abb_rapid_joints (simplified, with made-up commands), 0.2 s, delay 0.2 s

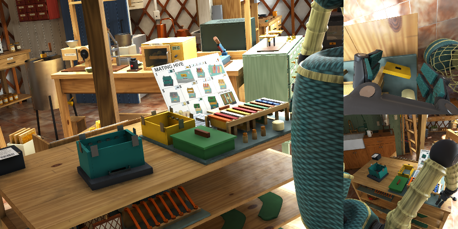R joints 154 22 -32 118 14 -31 -108, 549 -542 47, 9 16 -98, -84 54 0, 94. Torso joints 597. Base. Camera -507 1117 654, 72 -63 -28, -68 -73 -10
MoveAbsJ [153.9,22.1,-31.7,117.9,14.2,-30.6,-107.9], v10, fine, tool0;
g_MoveTo 93.9;
Set_torso [597.5];
Set_base [0.0,0.0,0.0];

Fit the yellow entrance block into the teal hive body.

MoveAbsJ [153.4,22.5,-31.4,117.6,14.2,-30.1,-107.8], v10, fine, tool0;
